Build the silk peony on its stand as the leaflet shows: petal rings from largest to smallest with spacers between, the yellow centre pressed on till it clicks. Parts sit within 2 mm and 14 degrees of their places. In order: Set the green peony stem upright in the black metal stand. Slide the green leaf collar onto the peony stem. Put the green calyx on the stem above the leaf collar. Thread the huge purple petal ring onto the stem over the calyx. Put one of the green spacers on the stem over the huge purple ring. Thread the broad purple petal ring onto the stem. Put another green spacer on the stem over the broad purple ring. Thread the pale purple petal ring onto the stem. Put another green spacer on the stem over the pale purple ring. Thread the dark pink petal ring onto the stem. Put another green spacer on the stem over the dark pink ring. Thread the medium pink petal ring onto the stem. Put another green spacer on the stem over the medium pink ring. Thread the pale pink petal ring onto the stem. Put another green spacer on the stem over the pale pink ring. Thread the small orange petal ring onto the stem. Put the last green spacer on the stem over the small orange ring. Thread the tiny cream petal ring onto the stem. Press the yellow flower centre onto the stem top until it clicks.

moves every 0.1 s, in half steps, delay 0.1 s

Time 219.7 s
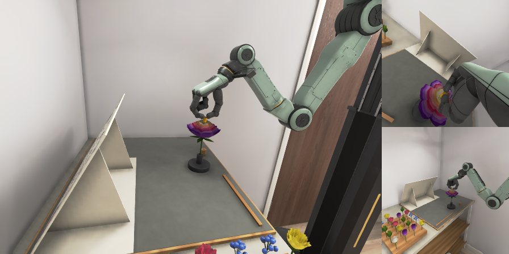C517 R516542417500600500403500475002t522540629i525568631m508555575r487552567e611537438

R500506502
R500506500
R500508500
R500508500
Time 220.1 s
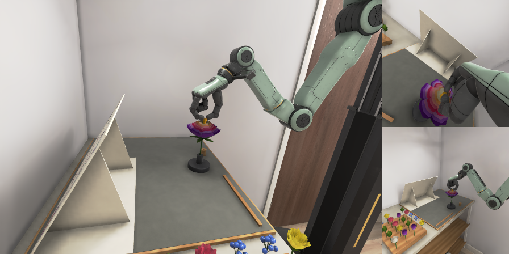C517 R516543417500600500403500475002t522540629i525568631m508555575r487552567e612537439

R500506500
hold
hold
hold
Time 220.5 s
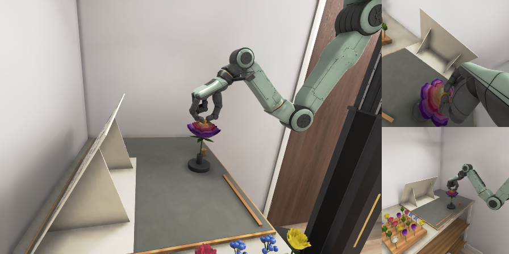C517 R516544417500600500403500475002t522540629i525568631m508555575r487552567e613538439

R499500506t502510495i502491495m500499502r500499502
R500500510t503517491i503484490m500499503
R500502508t504522488i504480487m500499502r500500501
R501504502t503522488m500500499
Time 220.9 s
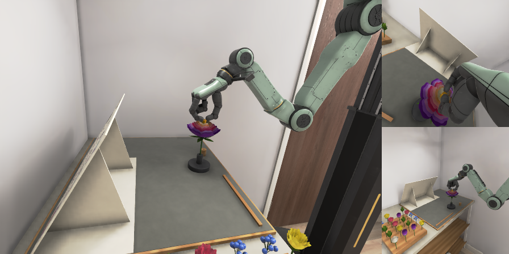C517 R516544418500600500403500474002t522540629i525568631m508554577r487551569e613538439

R500508500t503523488r500501499
R500510500
R500512500
R500516500
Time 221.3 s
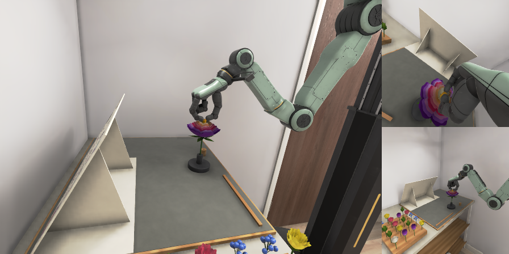C517 R516544419500600500403500475001t522540629i524568631m508554576r487552568e613538439

R500518500
R500520498
hold
hold
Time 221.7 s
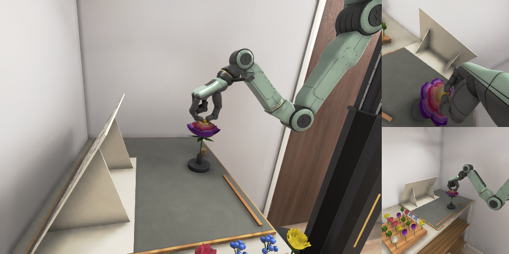C517 R516545419499600500403499475002t522540629i524568631m508554576r487552568e613538439

hold
R500516500
R500512500
R500508500
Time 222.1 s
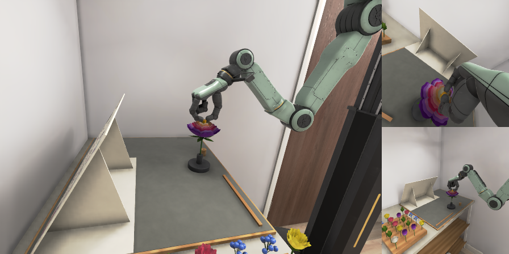C517 R516545418499600500403499475002t522540629i524568631m508554576r487552568e613538439

R500504500
hold
hold
R500504500
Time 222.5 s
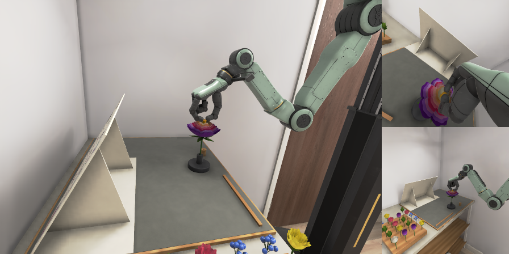C517 R516545418500600500403500475001t522541629i524568631m508554576r487552568e613538439

hold
Rt502513494i503488493
R500500500t500501499i500499499
R500498500t500499500i499500500
Ri499501500
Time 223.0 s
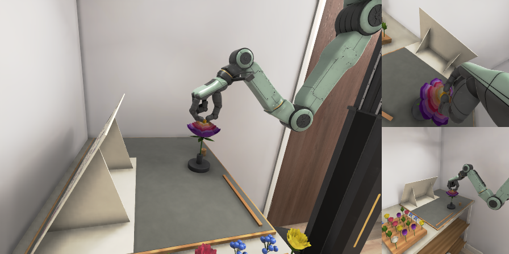C517 R516544419500600500403500475001t522540629i525568632m508554576r487552568e613538439

Rt500502499i500498499m500499514r500497512
Rt500505498i501496498m500499511r500497510
Rm500500506r500498505
Rm500501497r500501497
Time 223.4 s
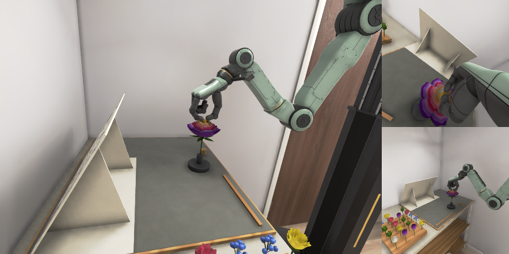C517 R516544419500600500403500475001t522540629i525568631m508552587r487549578e613538439

Ri500497498r500500497
Rr500501498
hold
hold
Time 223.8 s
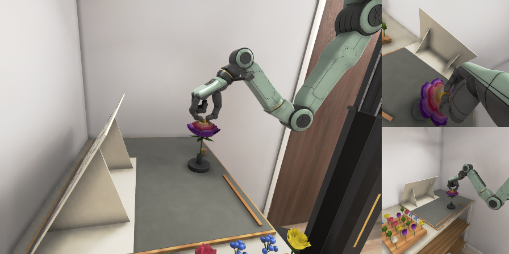C517 R516544419500600500403500475001t522541629i524568631m508553583r487550574e613538439

R500500502
R499500504
R499500506
hold
R500500502
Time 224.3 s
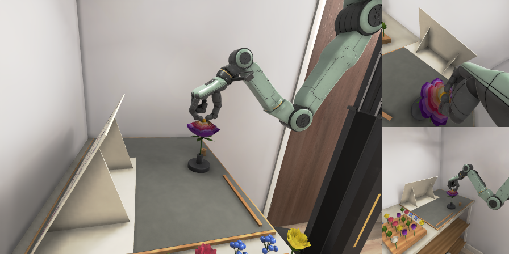C517 R516544419500600500403500475001t522541629i524568631m508553583r487550574e613538440

hold
R500500498
R499500496
R500500494
R501500494
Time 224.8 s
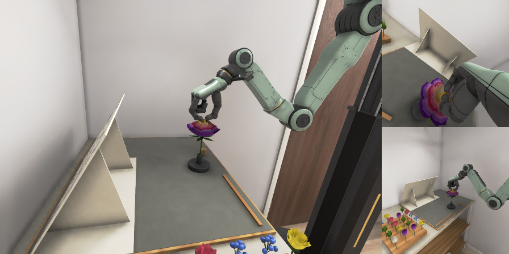C517 R516544419500600500403500475001t522541629i524568631m508553583r487550574e613538439

hold
Rt500503499i500497499m500500499
Rt500501500i500499500m500500499
Rt500499500i500501500m500500501
Rm500500501
Rt500498500i500502500
